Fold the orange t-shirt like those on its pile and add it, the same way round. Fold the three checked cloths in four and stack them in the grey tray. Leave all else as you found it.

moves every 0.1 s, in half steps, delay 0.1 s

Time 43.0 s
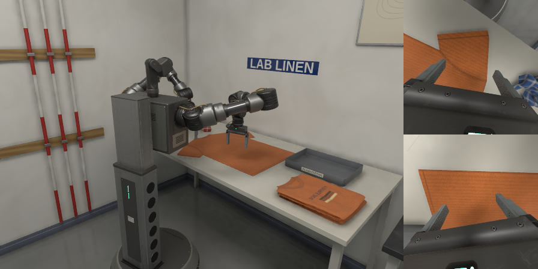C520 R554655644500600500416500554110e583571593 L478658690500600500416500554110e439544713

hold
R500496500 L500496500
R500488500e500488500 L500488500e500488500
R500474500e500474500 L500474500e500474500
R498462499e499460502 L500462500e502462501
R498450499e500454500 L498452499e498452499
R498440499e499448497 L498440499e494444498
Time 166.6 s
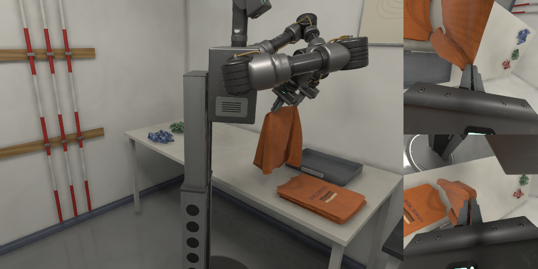C520 R586581569466587537440450563005e622511483 L622581603466587537440450563003e633484626

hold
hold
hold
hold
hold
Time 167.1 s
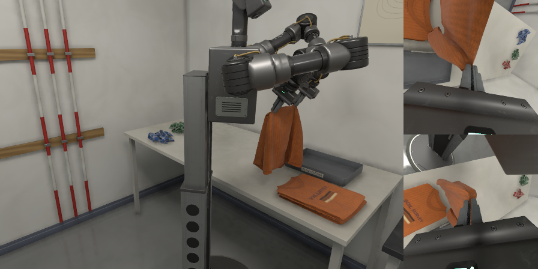C520 R586581569466587536440450563005e622511483 L622581603466587537440450563003e633484626

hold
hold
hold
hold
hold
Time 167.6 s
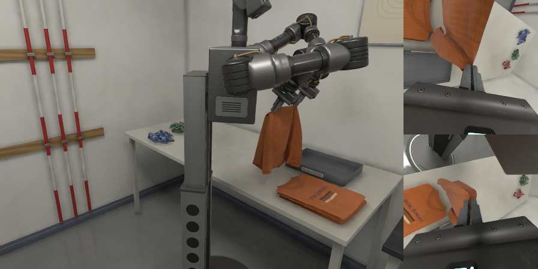C520 R586581569466587537440450563005e622511483 L622581603466587537440450563003e633484626

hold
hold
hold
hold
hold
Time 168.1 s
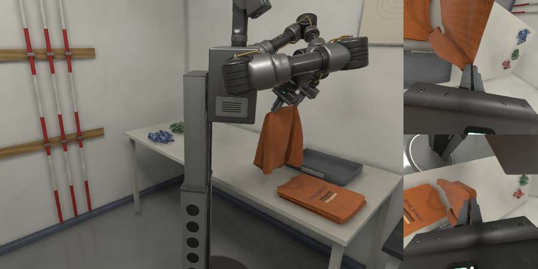C520 R586581569466587537440450563005e622511483 L622581603466587537440450563003e633484626

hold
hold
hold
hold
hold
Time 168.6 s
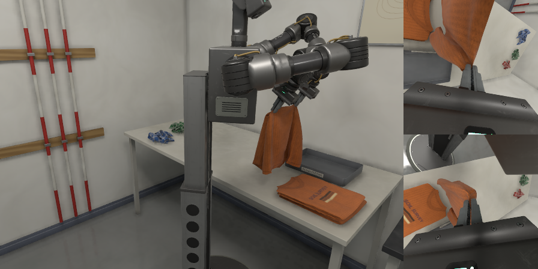C520 R586581569466587537440450563005e622511483 L622581603466587537440450563003e633484626

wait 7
R501504498 L500506500
R501512498 L500514500
R501528498 L502528501
R503538499e503522503 L504538499
R503546497e503526503 L507546498
R507546494 L508546495
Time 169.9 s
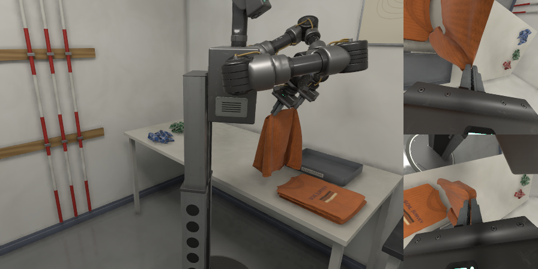C520 R586587568466587536440450563005e622515483 L622587603466587537441450563003e636489625

R511540487 L512538490498500499500
R518528479498500499500 L520528482
R526520469 L527522472499500497500
R533518461497502497500 L537518462499500497500
R541518453 L544516454497500497500
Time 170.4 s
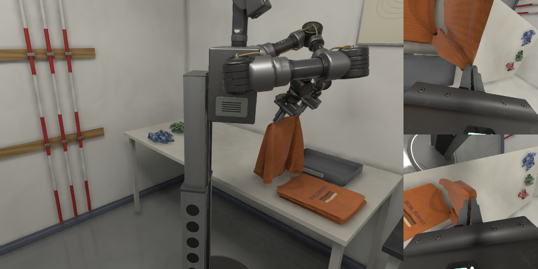C520 R590594564466587536440451563005e623519479 L627595599466587536440451563003e640495619

R544516450497500497500 L548516451e513508454
R543518452 L542518454497500497500
R541520458495500496500 L539520459496502494500
R538524461493500495500 L538524461494500493500
R535526464492500493500e499492485 L536526464492500493500
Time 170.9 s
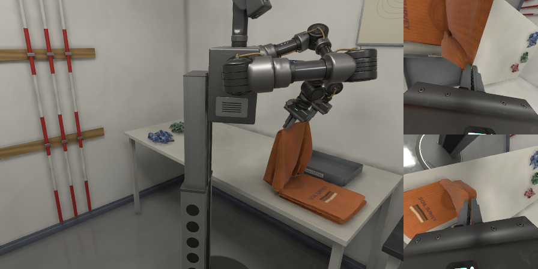C520 R600599553469589534439454565005e623520470 L637599588469589534439454565003e643498610

R535528464492500493500 L536528464492500493500
R536530464494500493500 L535530464493500491500
R535530464494500493500 L535532464495500492500
R533532463492500493500 L535532464495500492500
R533532463493500491500 L535532464492500493500
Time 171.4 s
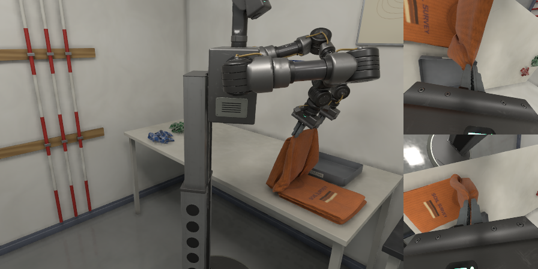C520 R607605546473592529437460567005e623520467 L644605581473592529437461567003e645502605

R532534465492500493500 L532534465492500493500
R531534467494500493500 L531534469492500493500
R531534469494500493500 L531536469494500493500
R531536467494500493500 L533536467494500493500e509540486
R529538468494500493500 L531536467494502493500e509542486
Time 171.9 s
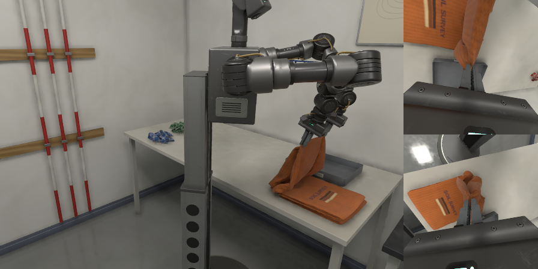C520 R616614537478595523435468569005e623523464 L653614572478595523435468569003e647511599

R531538467494500493500 L531538469494500493500
R531538469494500493500 L530540471495500492500
R528540470494500493500 L528540470494500493500
R526540471494500493500 L528538470494500493500
R525538473494500493500e502514501 L525536473494500493500
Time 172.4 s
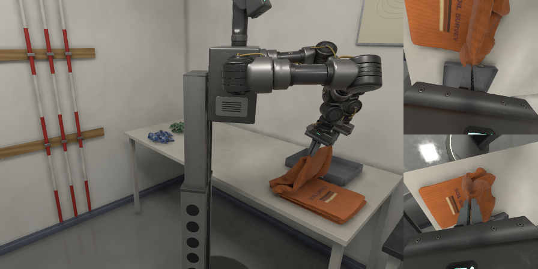C520 R622624529483597518434475570005e624527463 L660623564482597518434475571003e648519594

R523532477e501506503 L522532476496500494500
R516522485497500497500e501504503 L514524484
R508514490 L510516491497500497500
R502506494
R501502498498500499500
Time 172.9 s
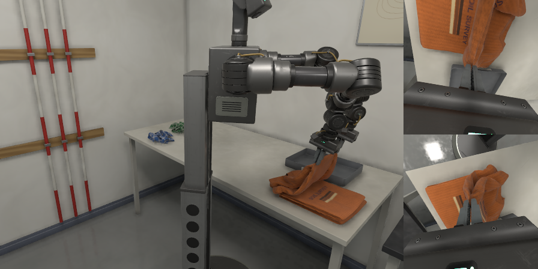C520 R626630525485598516433479571005e624528463 L664630560486598515433479571003e648524591

R500500500 L500500500
hold
hold
hold
L500498500
hold
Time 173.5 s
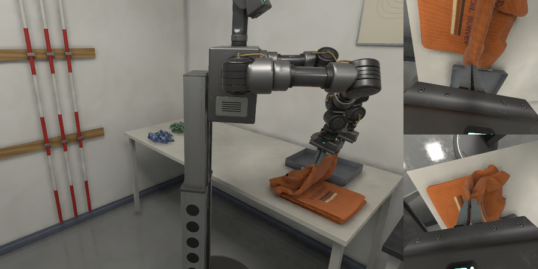C520 R627630525486598515433479571005e624528464 L664630560486598515433479571003e648524591

R498498499
R497494503 L497496503
R493490506 L493490506
R486480514 L486478514
R480470520502500501500 L480468520502500501500
R474458529 L473458526
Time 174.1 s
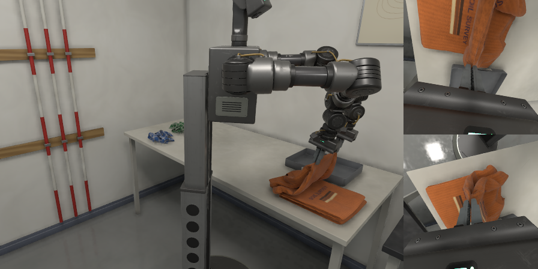C520 R626628526486598515433479571005e624527464 L663628561486598515433479571003e648522593

R471452532501500503500 L468452529503500503500
R471448532503500503500 L469448531
R472448530 L469448531503500503500
R472446530503500503500 L470448529503500503500
R470446529e497460514 L471446528
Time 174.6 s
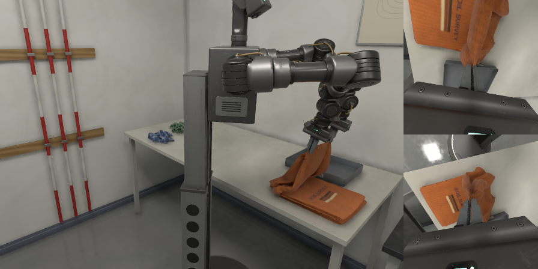C520 R620617533484597517434477571005e624521466 L656617568485597517433477571003e647513602

R473444528501500503500 L471446526503500503500
R471446528501500503500 L471444526
R473442528 L471442526
R473442526 L473440526
R473438528 L471438528
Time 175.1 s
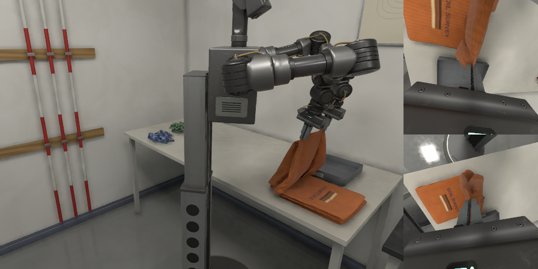C520 R612603541483597518434475571005e622511471 L649603575483597518434475571003e644501612

R471436528 L471436528
R471436526 L471436528
R474436525e488452515 L473436526e474450531
R478440520e487454512 L478440520
R482446515e487456506 L484446513
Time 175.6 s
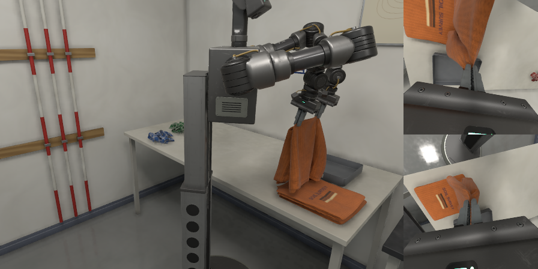C520 R607590546483597518434475571005e620503474 L643590581483597518434475571003e639493620

R490452503498500499500 L492452504498500499500
R501456492497500497500 L503456492497500497500
R515462476494500493500 L515462476494500493500
R527468461491500490500 L526466458490500492500
R534472448491500490500 L534472448490500492500
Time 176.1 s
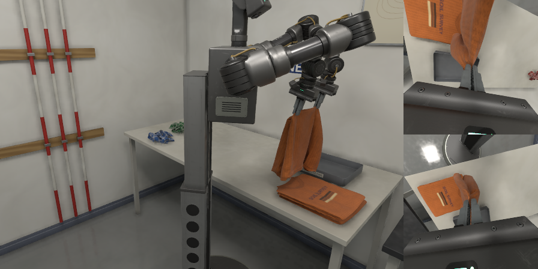C520 R606578546485598516433478571005e616492474 L643578580486598516433479571003e635484622

R534478447490500492500 L534478448492500493500
R528486457493500495500 L528486459494500493500
R520492473495500496500 L519492473
R510494489 L510496489
L503498497499500497500
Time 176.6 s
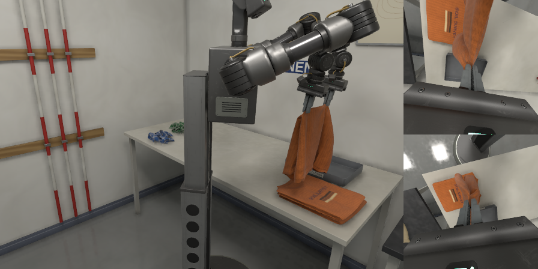C520 R612574536490599511433485572005e615488469 L649574570490599510432486572003e635483618

hold
R498500499
hold
R499500497
hold
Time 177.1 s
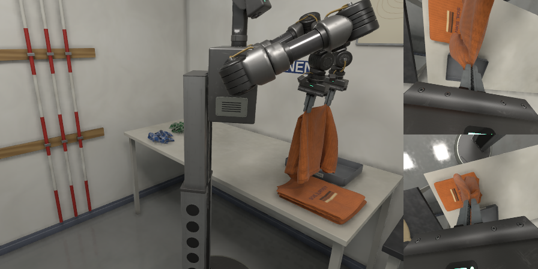C520 R613574536490599510433486573005e614487469 L649574570491599510432487572003e635483617

L500498500
hold
R498500499
hold
hold
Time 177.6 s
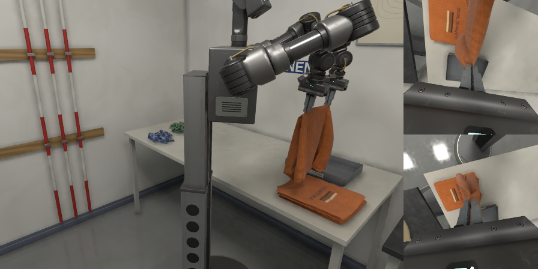C520 R613574536490599510433486572005e614487469 L649573570491599510432487572003e635483617

hold
hold
hold
hold
hold
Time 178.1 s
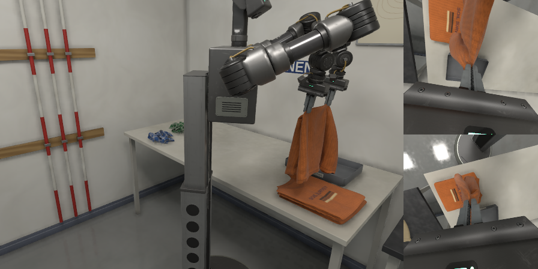C520 R613574536490599510433486573005e614487469 L649573570491599510432487572003e635483617

hold
hold
hold
hold
B499500497
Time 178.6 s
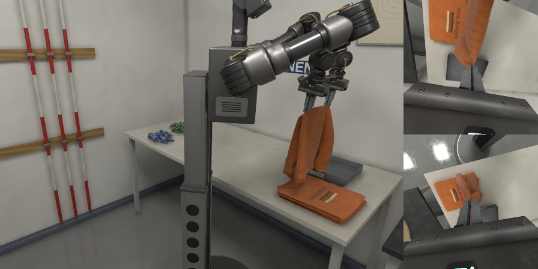C520 R613574536490599510433486573005e614487469 L649573570491599510432487572003e635483617

B496500489
B491500476
R497498497 L497498497 B486500463
B481501450
L494496493 B477501439
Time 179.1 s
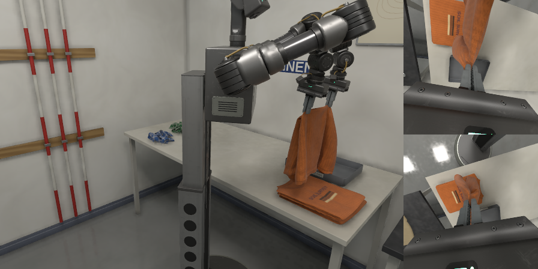C520 R610574532491599510437486576005e607487465 L648574564491599510436487576003e636483612

R495498496501500498490 B473502430
L497498497 B471502425
L498500499500502500500 B469502420
R497498501 B468502418
B468503417
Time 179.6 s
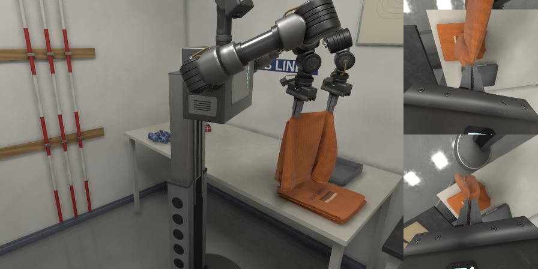C520 R590574513495599513459486590005e565487449 L635574534495599513459486590003e636483580

B468503418
B469503422
B472502430
B476502438
R505500504 B480501448
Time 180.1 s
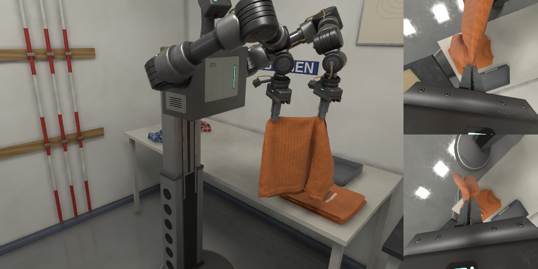C520 R565573501499599514485486598004e526487445 L614573509498599514485486598003e629483554

L506500502 B484501460
L506500502 B489501472
B494501484
R504500501 L503500503 B496501495
B492501500
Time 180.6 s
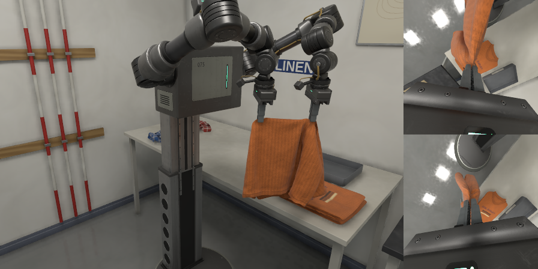C520 R555573499500599514496486599004e513487447 L605573501500599514497486599003e625483546

B483501501
B474501501
R491496507500500500500 B465500503
B457500503
B449500502
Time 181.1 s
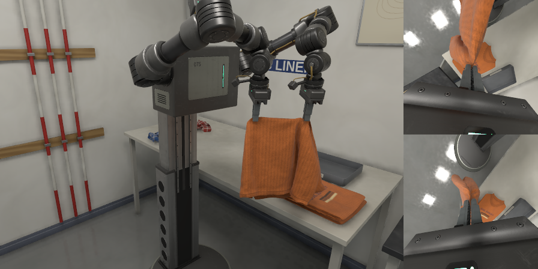C520 R548574508499599514496486599004e504487459 L598574510500599514497486599003e616483557

L499498504 B443500500
B437500501
B432500500
B428500500
B426500500
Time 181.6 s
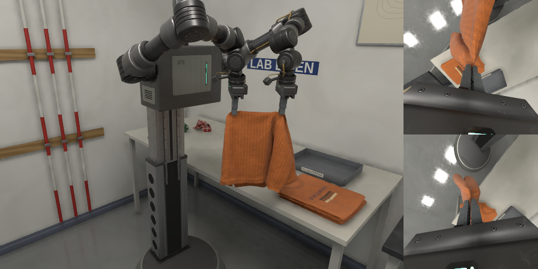C520 R529574532499599514496486599004e484487484 L579574534500599514497486599003e597483583

B425500500
B426500499
B426500499
B429500499
B433500500
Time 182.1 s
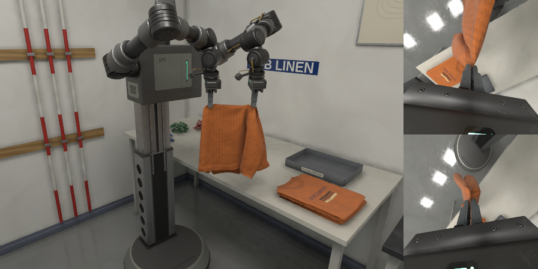C520 R507574560500599514496486599004e465487508 L557573562500599513497487599003e578483606

B438500500
B443500500
B450500499
B458500499
B466500500
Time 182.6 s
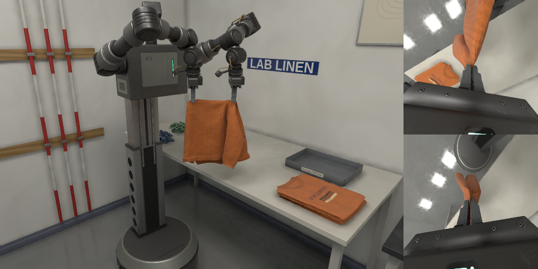C520 R487573586500599514496486599004e443487535 L536573588500599513497487599003e556483634

B475500500
B484500500
hold
B498500503
B500500510
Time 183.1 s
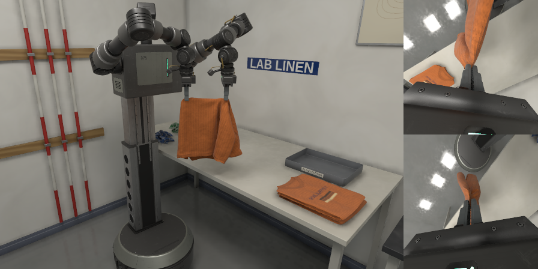C520 R481573594500599514496486599004e439487542 L531573596500599513497487599003e552483640

B499500521
L501500504500498500500 B499500530
B499500540
R499498508 B498500548
B497500556
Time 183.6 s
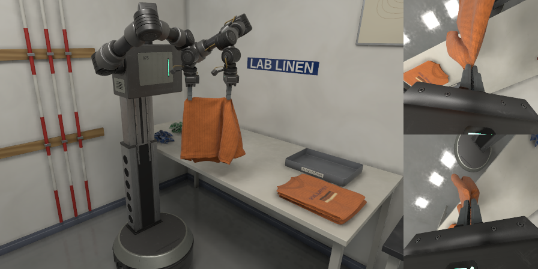C520 R487574600498599514487486598004e451487545 L536573607498599514486486598003e552483657

L502500501 B497500562
B497500569
R499498502 L499498502 B497500574
L499498504 B496500579
B496500583
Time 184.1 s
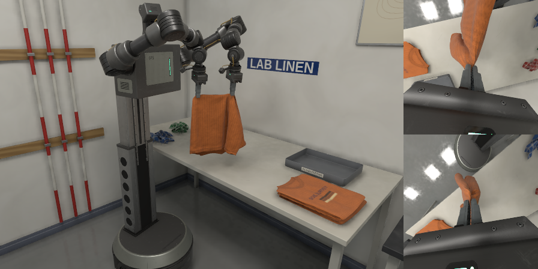C520 R496574617495599513467486593004e471487555 L543574634495599513466486593003e548483683

R499500502500498500500 B496500586
B496500588
R498500499 B496500588
B496500589
B496500586
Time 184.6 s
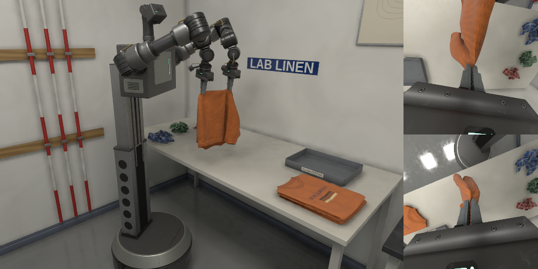C520 R502574646491599511437486577004e501488582 L541574678491599511437486577003e527483730

B496500585
B496500582
B496500577
B496500571
B497500565
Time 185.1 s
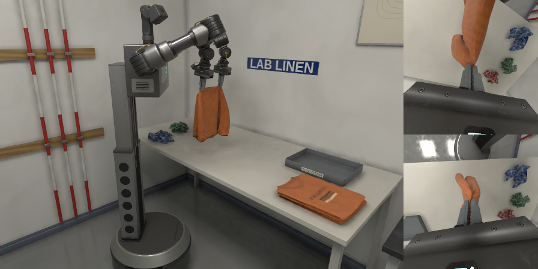C520 R499574672488599508418486556004e516488610 L527574714489599508418486556003e500483759

B497500559
B498500550
B498500542
L501498496 B498500535
B498500525
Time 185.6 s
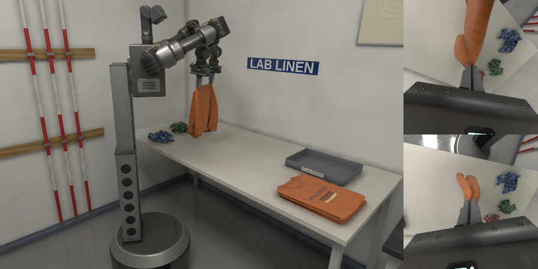C520 R493574688487599505409486540004e521488628 L513574734488599505409486540003e480483772

R499498496 B499500516
L501500496 B500500507
hold
R503500497 L503500497
hold
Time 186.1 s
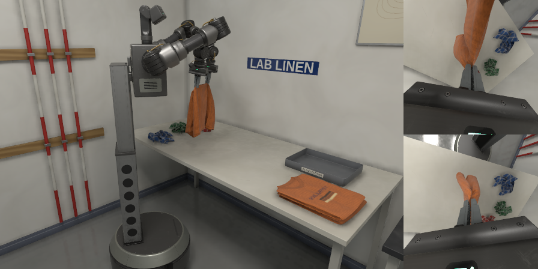C520 R491573691487599505408486536004e522487631 L510574738487599505408486536003e477483774

hold
hold
hold
hold
hold
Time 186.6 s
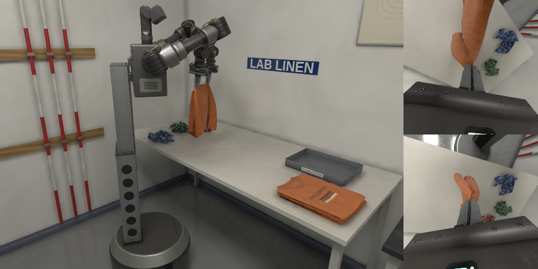C520 R492574691487599505408486536004e522488631 L510573737487599505408486536003e477483774

hold
hold
hold
hold
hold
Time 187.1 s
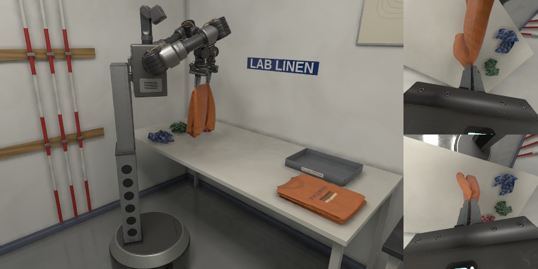C520 R492574691487599505408486536004e522488631 L510573737487599505408486536003e477483774

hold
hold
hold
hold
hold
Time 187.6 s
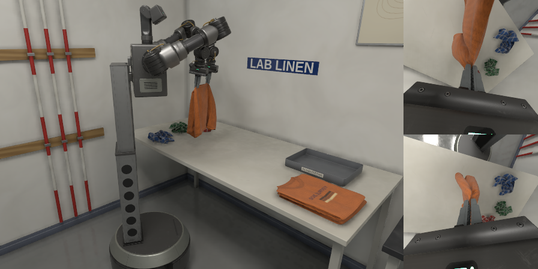C520 R492574691487599505408486536004e522487631 L510573737487599505408486536003e477483774

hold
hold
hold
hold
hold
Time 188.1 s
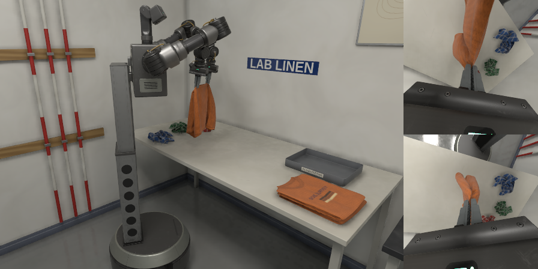C520 R492574691487599505408486536004e522487631 L510573737487599505408486536003e477483774

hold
R493500506501502503500 L499500504501502503500
R486500516503504503500 L496500511503504503500e499488491
R475502533504508508500 L494502523504508508500e497478484
R463504548507512511500 L490502533507514511500
R453508559508518514500 L487506540508518514500
R449510564511520517500 L488512545509520516500
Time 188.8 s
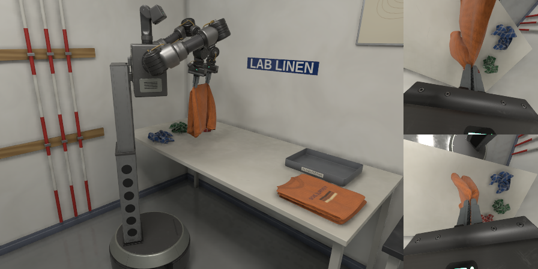C520 R488574696483598508410481540004e522490634 L509574741483598508410481540003e477480772

R451516563511522517500 L491516543510520519500
R459520555510522519500 L491520537512522519500
R464524546512522519500 L492522529512522519500
R470524536513522517500e524596509 L492526521511522517500e528506459
R478530526512518515500e526620505 L495532513510518514500e530510458
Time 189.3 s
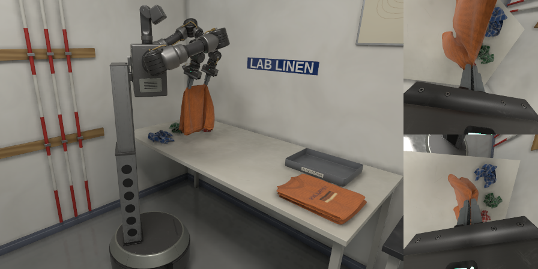C520 R477579711471593521424464554004e524505642 L507579751471593521424464553003e483482765

R483540517509516512500e519622505 L497540508509516512500
R489556513505510508500e515600501 L499554502505510508500
R490568511504508506500 L501568503504508506500
R493570508504506506500 L499570502505506504500
R494564504505506504500 L501566498503506503500
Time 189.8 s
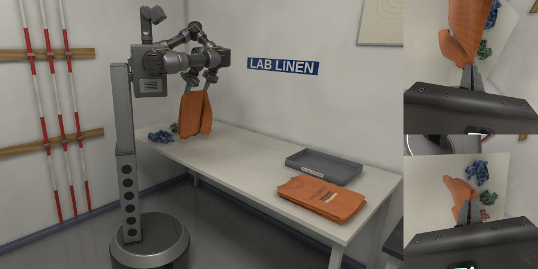C520 R473591715466589529432455559004e527529642 L506591752466589529433455559003e490491759

R503552491502506501500 L509552488500506500500
R515540478497506497500 L520538475497504497500
R528530463494504493500 L532530460494504493500
R537526452492504493500 L542526449493504491500
R543524446492502493500 L547526441493504491500
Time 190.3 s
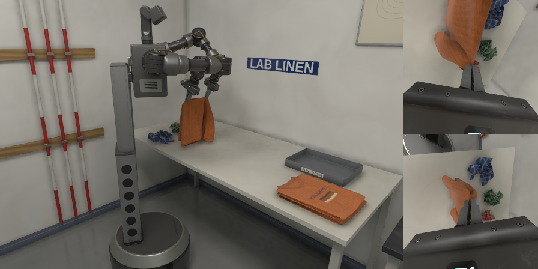C520 R476601711469590530434457562004e529535638 L510602748468590529434457562003e495498754

R546526444492504493500 L550524439495504492500
R543528447492504493500 L547528441493504491500
R539532451493504491500e513498471 L545530446491504490500
R534534455491504490500 L539534451491504490500
R532534459491504490500 L538534454491504490500
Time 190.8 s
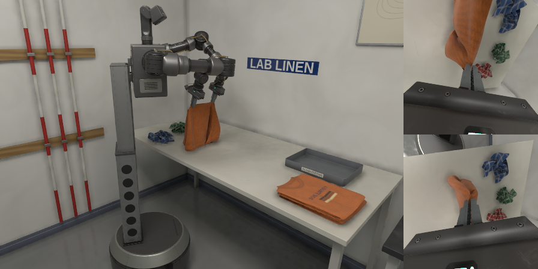C520 R486608699475594525434465566004e533535629 L521608734475594525434465566003e500505746

R532536460489504490500 L538536454489504490500
R532538459489504490500 L538538454489504490500
R533540461489504490500 L538540454489504490500
R533540461491504490500 L537542458490504488500
R533542463491504490500 L536542460490504488500
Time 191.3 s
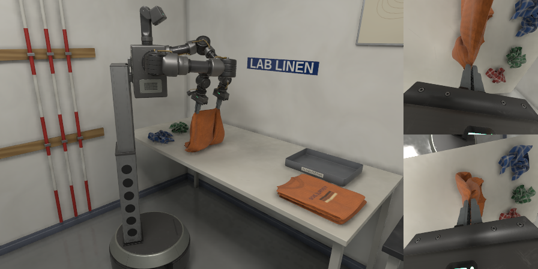C520 R494617689483597517433476571004e534538625 L530617723483597517433476571003e503513741

R533544463489502490500 L535544462491502490500
R534548466489500490500 L535546462489500490500
R535550464489500490500 L535550464489500490500
R534552466491500490500 L534552466489500490500
R532552465489500490500 L531554467489500490500
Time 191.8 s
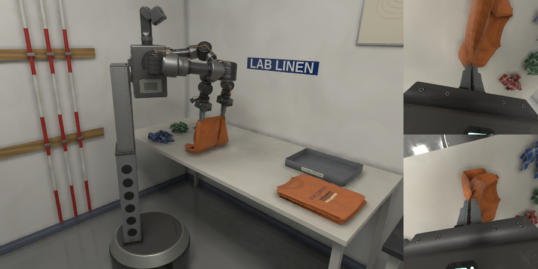C520 R501627682490599510433486573004e534542623 L537627715490599510433486573003e504520738

R531552467489500490500e496518499 L531554469489500490500
R529554468490500488500e495518502 L531554469490500488500
R528554470491500488500 L528554470491500488500
R526556469491500490500 L526556471491500490500
R527554472491500490500 L527554472491500490500
